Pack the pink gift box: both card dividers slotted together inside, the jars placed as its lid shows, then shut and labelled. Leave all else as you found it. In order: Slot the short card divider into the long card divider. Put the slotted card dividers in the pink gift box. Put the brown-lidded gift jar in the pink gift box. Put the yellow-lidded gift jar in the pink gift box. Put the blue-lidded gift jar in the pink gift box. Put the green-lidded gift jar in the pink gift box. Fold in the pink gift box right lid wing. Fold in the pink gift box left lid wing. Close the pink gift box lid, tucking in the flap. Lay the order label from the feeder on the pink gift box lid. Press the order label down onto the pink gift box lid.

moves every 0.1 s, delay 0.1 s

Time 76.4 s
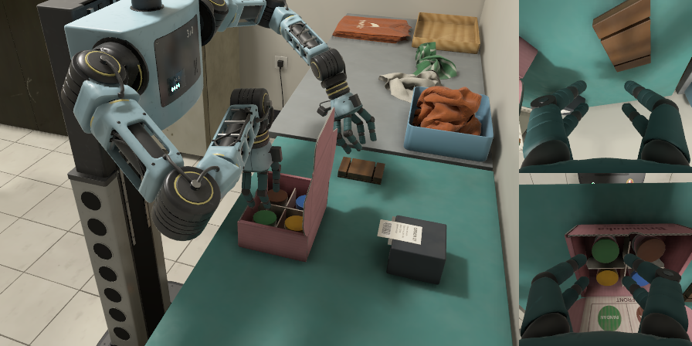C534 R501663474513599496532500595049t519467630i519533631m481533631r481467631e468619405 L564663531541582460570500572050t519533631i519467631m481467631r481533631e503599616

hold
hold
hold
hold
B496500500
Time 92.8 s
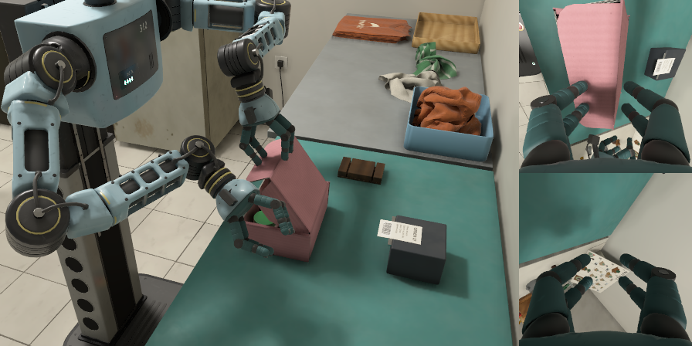C534 R510649417564549440570431518038t519472631i519527631m481527631r481473631e414627404 L506642482533593482588463471048t518532631i519468631m481467631r481532631e506592566

R557495500534531503500
R556504517535530503500
R556510531535529503500
R551516542536529502500 Li500502501
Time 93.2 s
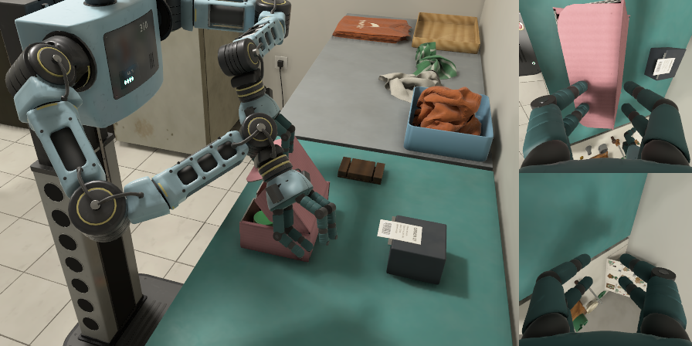C534 R525649417545570444570434474038t519472631i519527631m481527631r481473631e431629414 L506642482533593481588463471047t518532631i519468631m481468631r481532631e506592567

R546519549536528501500
R536521551535529501500
R528521550535529500500
R519521547534529501500
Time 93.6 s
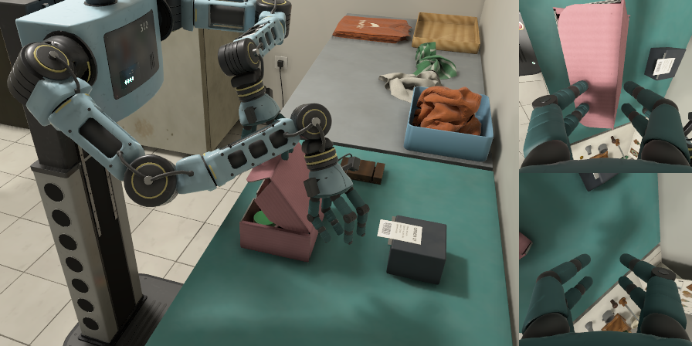C534 R540656433526590466553457427038t519472631i519527631m481527631r481473631e452625436 L506642482533593481588463471047t518532631i519469631m481468631r481532631e506592567

R513520545534530501500
R507520543534530502500
R502518541534531503500 L500501500i500501500
R498518539533531504500
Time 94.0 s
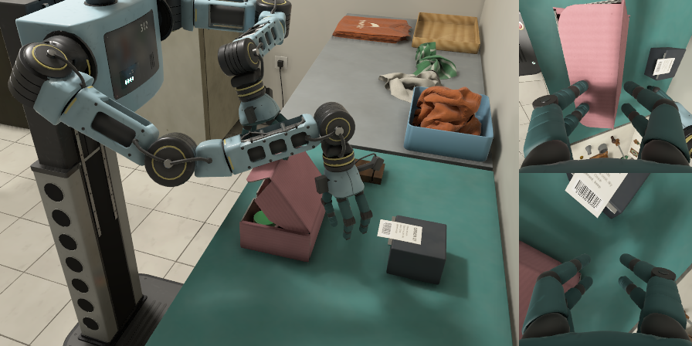C534 R543662445519598491528485405038t519472631i519527631m481527631r481473631e457622444 L506642482533592481588463471047t518532631i519469631m481468631r481532631e506592567

R494517537533531505500
R491517536532531507500
R489516534531529509500 Li500500499
R489514528527525509500e495510505
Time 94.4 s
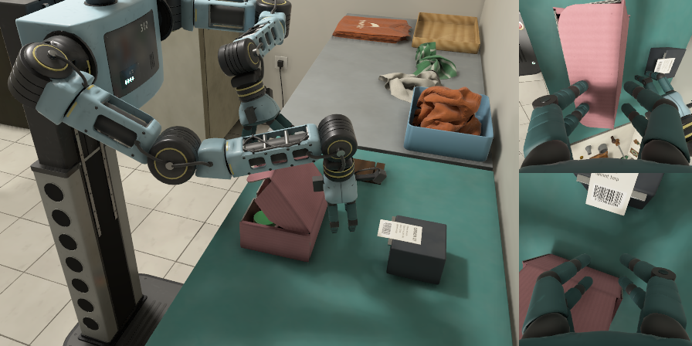C534 R542667458515597520495521402038t519472631i519527631m481527631r481473631e458623449 L506642482533593481588463471047t518532631i519469631m481468631r481532631e506592567

R491511523522520508500
R493507514514513505500
hold
hold
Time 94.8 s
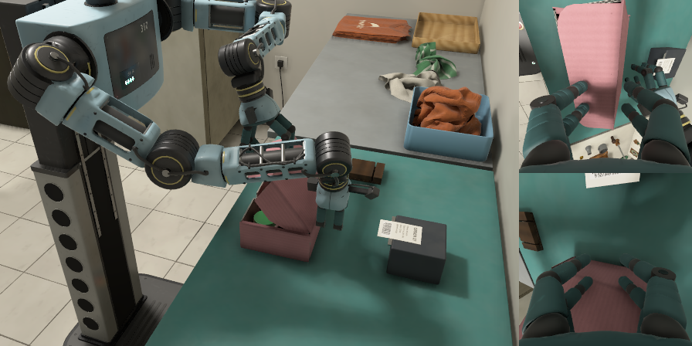C534 R539671465513591539472541413038t519472631i519527631m481527631r481473631e456626451 L506642482533593481588463471048t518532631i519468630m481467631r481532631e506592567

Li500500501
hold
hold
R500506506
R502513511
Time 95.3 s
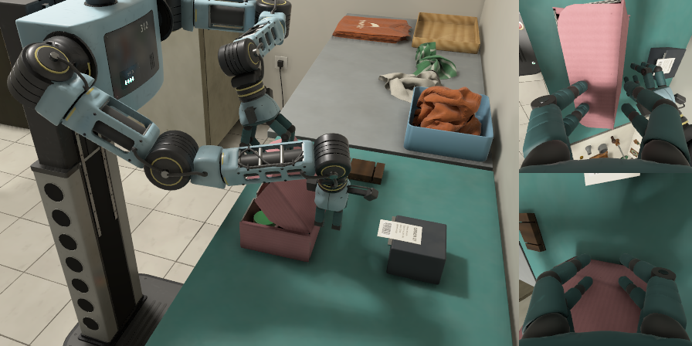C534 R539671465513591540471542414038t519472631i519527631m481527631r481473631e455627451 L506642482533593481588463471048t518532631i519468631m481468631r481532631e506592567

R502519516
R502522517 L500501501
R499521514 L501507501500499500500
R496518510 L502513501500498500500
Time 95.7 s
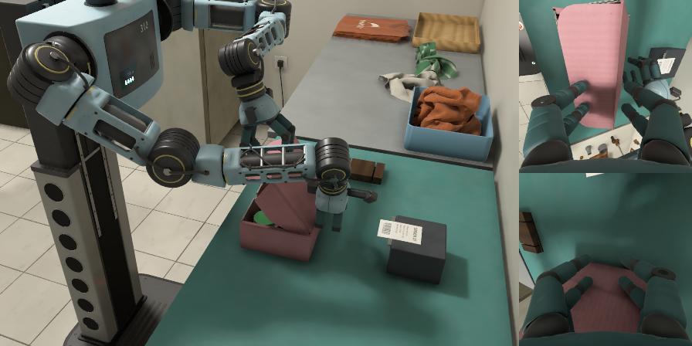C534 R540677470513591540471542414038t519472631i519527631m481527631r481473631e456626454 L506642482533592481588463471048t518532631i519468631m481467631r481532631e506592567

R495512505 L502519501500497500500i500500501
L501521501
L499522501
R498501501 L499521501
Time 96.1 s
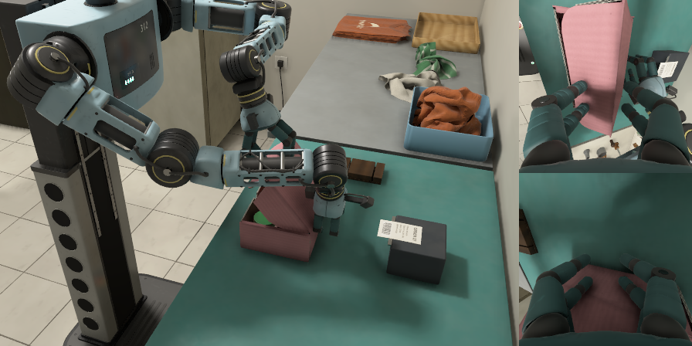C534 R539680471513591540471542414038t519472631i519527631m481527631r481473631e455628454 L506647482533593482589463473048t518532631i519468631m481468631r481532631e506594566

Rm500500501 L498515501
hold
Li500500499
hold
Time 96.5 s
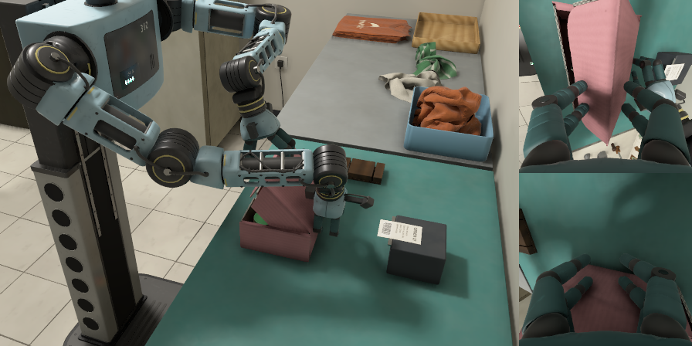C534 R539681471513591540472542414038t519472631i519527631m481527631r481473631e455628454 L506652483533593482589463473048t518532631i519468632m481468631r481532631e505597566

L500502500
hold
L499502500
L499507501i500500501m500501499
L499512502
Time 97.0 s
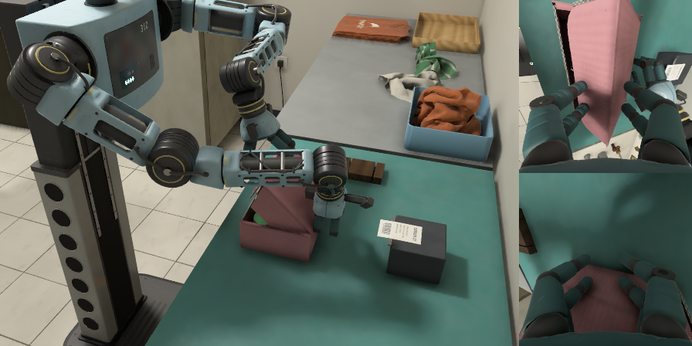C534 R539681471513591540472542414038t519472631i519527631m481527631r481473631e455628454 L506652483533593482589463473048t518532631i519468630m481468631r481532631e505597567

L498517503
L498519503i500501501
L496520503500501500500
L496520502
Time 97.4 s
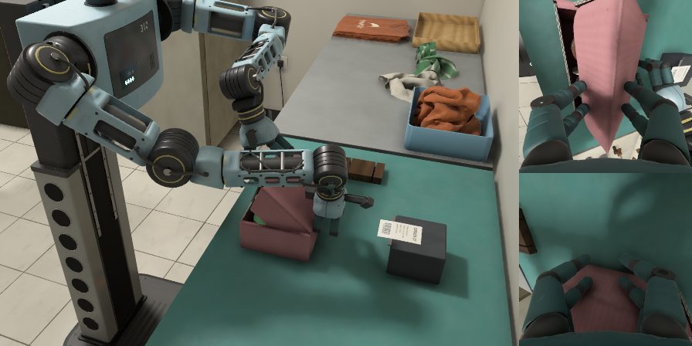C534 R539681471513591540472542414038t519472631i519527631m481527631r481473631e455628454 L506657483533593482589463473049t518532631i519467631m481468630r481532631e505599567

Rm500500499 L495520502500501502500
L496520502501500503500m500501501
L497515502i500503500
Lm500502500r500498499
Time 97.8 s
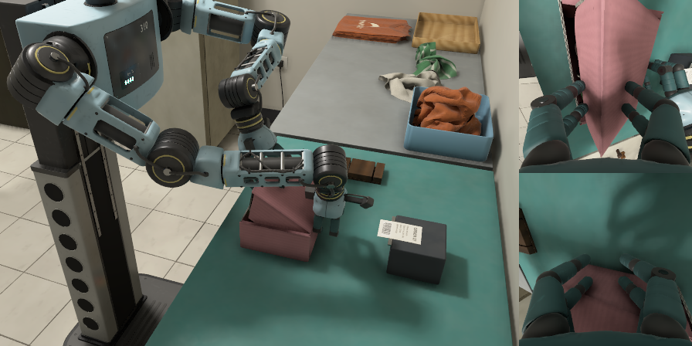C534 R539681471513591540472542414038t519472631i519527631m481527631r481473631e455628454 L504663484531593483590465473052t518533631i519465632m481466631r481532631e505602567

Lt500495500i500510498m500510499r500492499
Li500512498m500512498r500491499
Lt500495500
Li500509499m500508499
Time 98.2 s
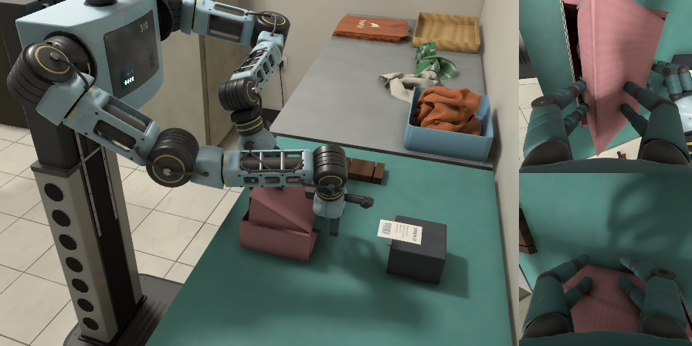C534 R539681471513591540472542414038t519472631i519527631m481527631r481473631e455628454 L504664484531593483590465473046t518531631i519469631m481469631r481529631e504602567

Rm500499501 Li500506499m500507499
Li500505499m500506499r500495499
L498503501t500499500i500502499m500503499r500498499
L494506501499501498500i500500499m500501499r500499499
L490510502498501496500t500501500r500499500
